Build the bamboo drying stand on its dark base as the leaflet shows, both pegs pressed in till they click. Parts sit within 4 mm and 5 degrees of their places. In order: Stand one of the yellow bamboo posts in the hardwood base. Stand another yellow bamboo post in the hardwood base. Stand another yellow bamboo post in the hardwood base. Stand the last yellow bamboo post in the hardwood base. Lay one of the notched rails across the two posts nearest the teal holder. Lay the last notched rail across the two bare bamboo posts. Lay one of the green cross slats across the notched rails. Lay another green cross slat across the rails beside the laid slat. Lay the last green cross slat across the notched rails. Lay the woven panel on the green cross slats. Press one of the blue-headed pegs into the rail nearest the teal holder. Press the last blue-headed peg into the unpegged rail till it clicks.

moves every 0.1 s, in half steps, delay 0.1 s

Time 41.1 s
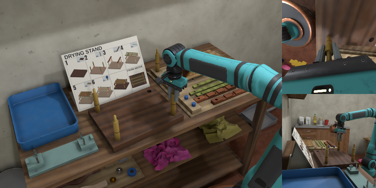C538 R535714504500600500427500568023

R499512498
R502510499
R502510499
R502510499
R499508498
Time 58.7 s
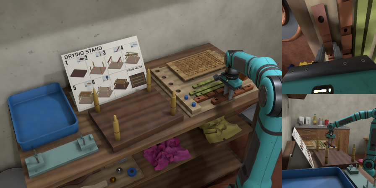C538 R611743542500600500454500589026

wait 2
R499488498
R499474498
R499450498500496500500
R499432496500492500500
R492416494500480500500
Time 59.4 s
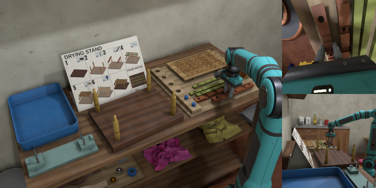C538 R611736542500600500452500588026

R481412491500468500500
R465414485500460500500
R451418478500458500500
R434424470500458500500
R418428466500458500500
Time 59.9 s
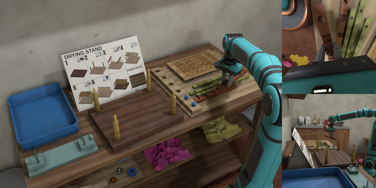C538 R603717539500600500428500570026

R405436462500458500500
R397442457501460502500
R392452455499464502500
R390458453499468502500
R386462454501470502500
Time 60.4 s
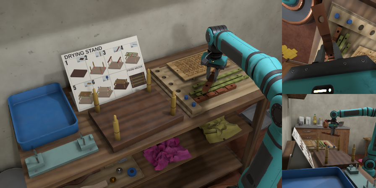C538 R579704529501600500410501544026

R386466452501472502500
R384472453499472502500
R384476453499474502500
R384478453499476502500
R384480453501478502500
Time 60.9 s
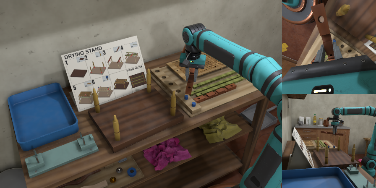C538 R552698519501600500403500523026

R384484453498478501500
R384484453498478501500
R382486453499480502500
R381488451501480502500
R381490451501478502500
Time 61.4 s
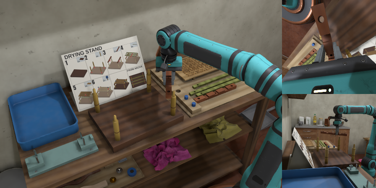C538 R524694508501600500400501505026

R383490451499476502500
R384490453499474502500
R384490453499472502500
R382492453498472501500
R382490453499472502500
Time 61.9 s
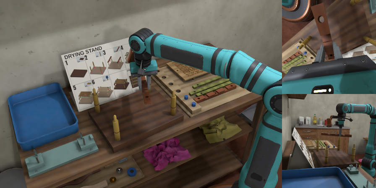C538 R500692498501600500401501485026

R382492453499472502500
R384492453501472502500
R386496452500474500500
R390504455500476500500
R411516464498476501500
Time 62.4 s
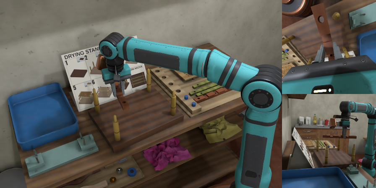C538 R472691488501600501407501464026

R435528474499476502500
R465530487499480502500
R486526493
R498516499
hold
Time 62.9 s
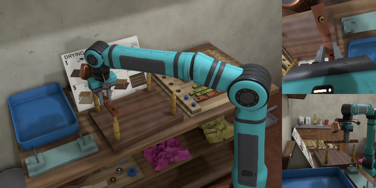C538 R460697483500600500413500450026

R502502499
hold
hold
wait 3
R504496501
R506496500
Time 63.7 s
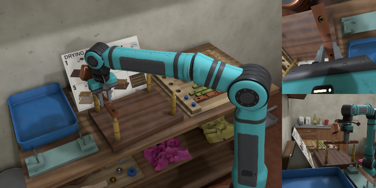C538 R460698483500600500413500450026

hold
hold
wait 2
R504500499500498500500
R504504499
R504508499
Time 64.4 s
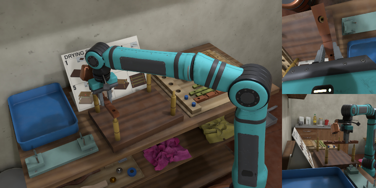C538 R461699483500600500414500450026

R502510499
R502510499
R502510499
R504510499
R504510499
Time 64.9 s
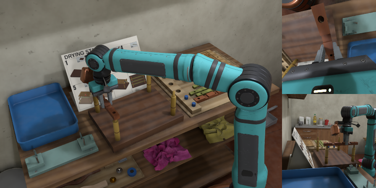C538 R461702484500600500414500450026

R504510499
R502510499
R502510499
R502510499
R504508499
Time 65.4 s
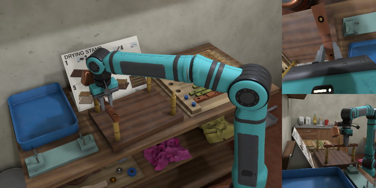C538 R461705484500600500414500450026

R504508499
R502508499
R502508499
R502506499
R502504499
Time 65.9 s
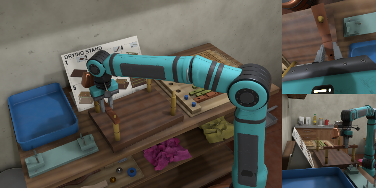C538 R461708484500600500414500450026

hold
hold
hold
R504500499500500500515
hold
hold
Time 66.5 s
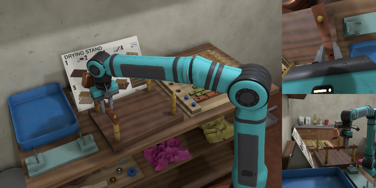C538 R461708484500600500414500450041

hold
R502490499
R502480499
R504466501
R509454502
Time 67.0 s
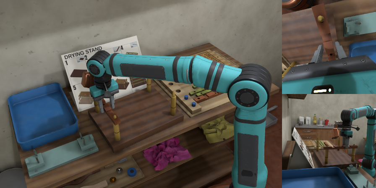C538 R461705484500600500414500450041

R527452509
R552462523
R578480537500502500500
R600498547
R612510553
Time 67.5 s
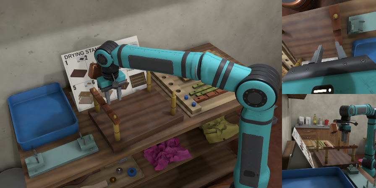C538 R474699490500600500413500450041

R617516555
R617518555
R617518555502502499500
R617520555
R619520555
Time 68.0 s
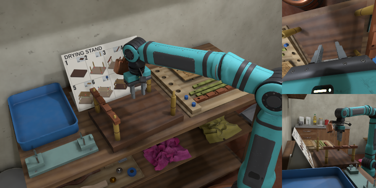C538 R501704503500600500413500451041

R619520555
R617520557502502499500
R617520557
R617520555
R617518555
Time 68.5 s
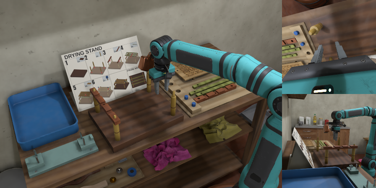C538 R528709516499600500412499452041

R617518555
R617520557501502498500
R617522557
R617520557499502498514
R617520555
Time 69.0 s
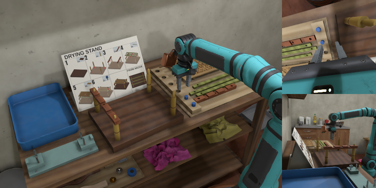C538 R552713528499600500412499453041

R615524556
R615530556
R610538555
R607546550501502498500
R588554542
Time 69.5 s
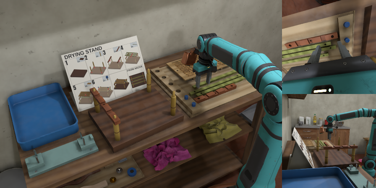C538 R581722541499600499411499454055

R564560530
R536556517
R514542507
R504524501502502499500
R499512498
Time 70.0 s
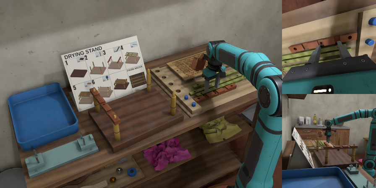C538 R590733546500600500411500454055

hold
R499500498
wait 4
R498498499
hold
hold
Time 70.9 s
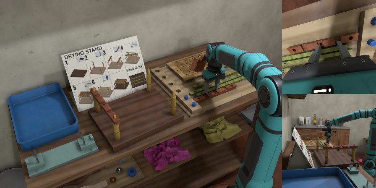C538 R589734546500600500411500455055

hold
R499504498
R499512498
R499524498
R501530498
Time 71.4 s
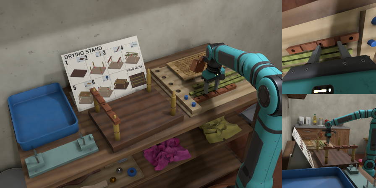C538 R589736546500600500411500455055

R501528496
R501518496
R499508498
hold
hold
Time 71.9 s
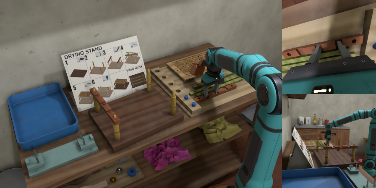C538 R589741546500600500411500455055

R499498498500500500460
R499498498500500500460
R499498498500500500460
R499498498500498500490
R501498498500498500490
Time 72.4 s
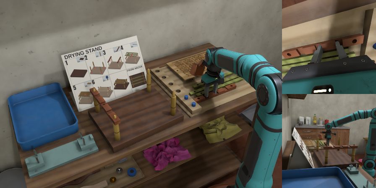C538 R589741546500600500411500455043

R501498498500500500490
hold
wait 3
R499488498
R499474498
R499454498500502500500
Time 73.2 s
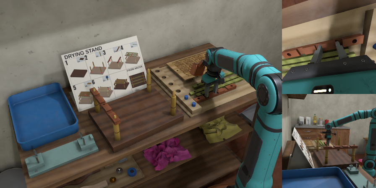C538 R589740546500600500411500455043

R498438499500508500500
R493436498500520500500
R486440495500532500500
R474446495500540500500
R461446492500544500500
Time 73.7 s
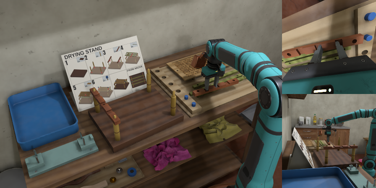C538 R588727545500600500405499468043

R448444491500544500500
R437442488500542500500
R422442486500542500500
R411442485500542500500
R402442483500542500500
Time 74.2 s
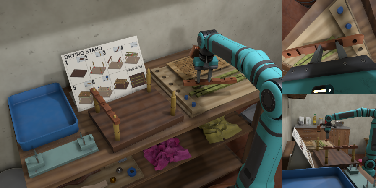C538 R573715543500600500400500503043

R400444484500540500500
R402450483500540500500
R408454483501540502500
R411456485501542502500
R413456484501544502500
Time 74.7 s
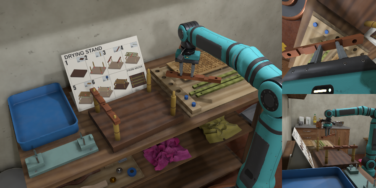C538 R551703540500600501407500536043

R413458484498542501500
R413456486498542501500
R409458485498540501500
R409464485501540502500
R419476485501540502500
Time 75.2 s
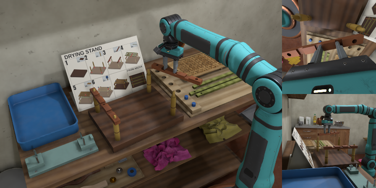C538 R530693537501600500425500566043

R437488488501540502500
R459502493498536501500
R478510496498530501500
R491518498500520500500
R498518499500510500500
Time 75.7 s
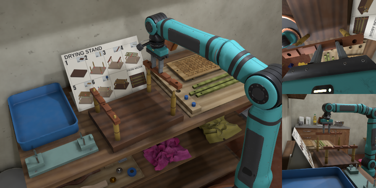C538 R518693535500600500447500585043

R501512498
R501504498
R501500498
hold
R502498499
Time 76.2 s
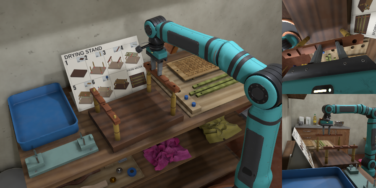C538 R517695535500600500449500586043

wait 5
R504498499
hold
hold
R501496498
hold
hold
R501500498500502500500
R502504499
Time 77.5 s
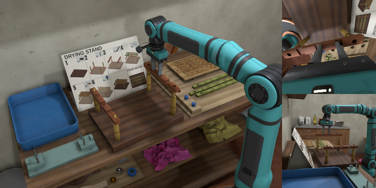C538 R518695535500600500449500586043

R502506499
R502508499
R501508498
R501510498
R501510498
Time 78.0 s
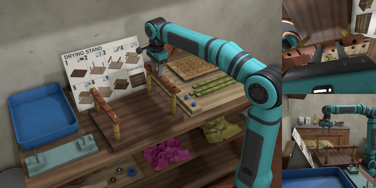C538 R518698535500600500450500587043

R502510499
R502508499
R502508499
R501508498
R501510498
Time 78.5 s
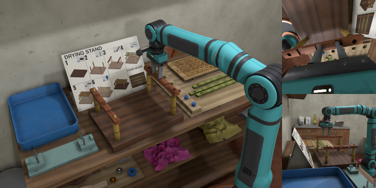C538 R518700535500600500450500587043

R501510498
R502510499
R502508499
R502508499
R501508498
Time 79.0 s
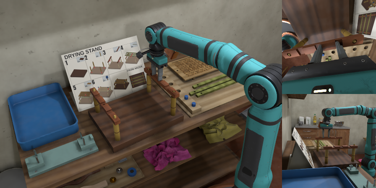C538 R518703535500600500450500587043

R501508498
R499506498
R500504500
R502502499
hold
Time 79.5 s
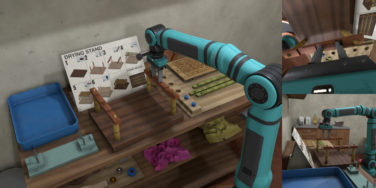C538 R518705536500600500450500587043

R501500498
R501500498500502500500
hold
hold
hold
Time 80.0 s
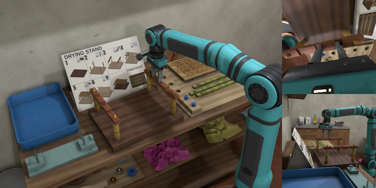C538 R518705535500600500451500587043

R502498499
hold
hold
R501498498
R501498498500500500512
hold
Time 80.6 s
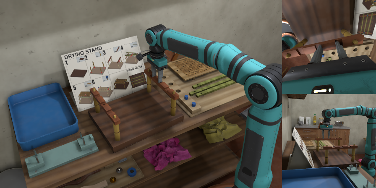C538 R518705535500600500451500587051

hold
hold
R501494498
R501486498
R502474499
R504464501
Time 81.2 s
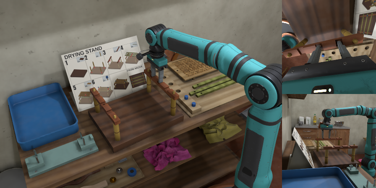C538 R518704535500600500451500587055

R514464507
R534480518
R556502530
R580520543
R595532551
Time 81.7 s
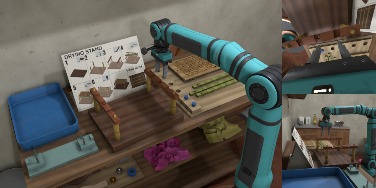C538 R527701541500600500451500587055

R604538557500502500500
R607540558
R607542558
R607540558
R607542558501502498500
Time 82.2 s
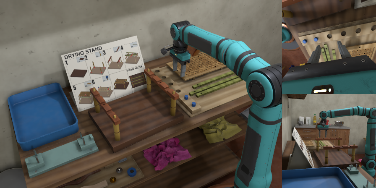C538 R551711554499600499451500587055

R607542560501502498477
R607542558
R607540558
R607540558502502499500
R605544559
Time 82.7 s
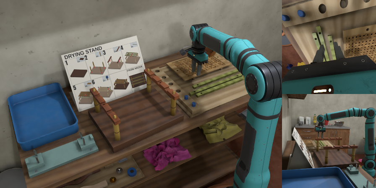C538 R574720566499600499452500588032

R603548557
R590552550
R568554537
R543552521501502498500
R521540509
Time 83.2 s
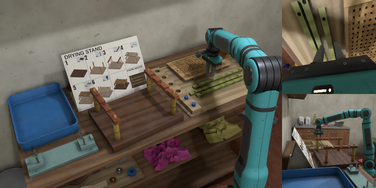C538 R595734578499600500453500588032

R507526502
R500512500
R498504499
hold
R499498498
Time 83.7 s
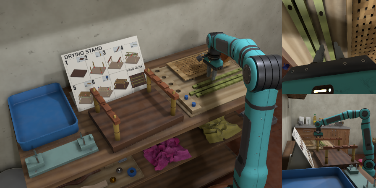C538 R596738579500600500454500589032

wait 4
R497496497
hold
hold
hold
R499504498
R499510498
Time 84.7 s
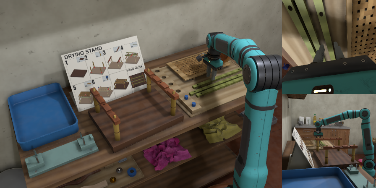C538 R596737579500600500454500589032

R499520498
R499524496
R499524496
R499516496
R499506498
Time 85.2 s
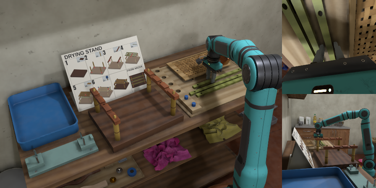C538 R596742579500600500454500589032

R499500498
hold
R499498498500500500468
hold
hold
